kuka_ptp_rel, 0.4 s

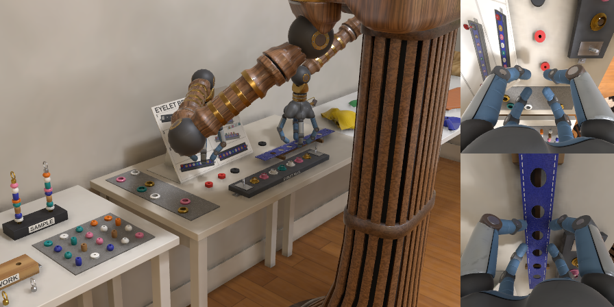R joints 68 88 -134 123 60 -56 -64, 451 -367 38, 0 -1 -100, -63 78 -1, 65, tips 0 -42 177, 44 3 177, 3 43 177, -42 -3 177. L joints 55 53 -98 119 53 -101 101, 538 159 113, 0 0 -100, -78 -62 0, 42, tips 0 31 178, 31 0 179, 0 -30 179, -30 0 179. Torso joints 481. Base. Camera -725 1727 942, 55 -75 -38, -81 -59 1

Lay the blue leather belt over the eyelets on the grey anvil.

R: PTP_REL {A1 -1.44, A2 1.37, A3 3.12, A4 6.50, A5 0.23, A6 -4.44, A7 6.03}
R: GRIP(50.9)
L: PTP_REL {A1 -0.04, A2 0.00, A3 0.02, A4 -0.08, A5 0.01, A6 0.02, A7 -0.03}
L: GRIP(42.3)
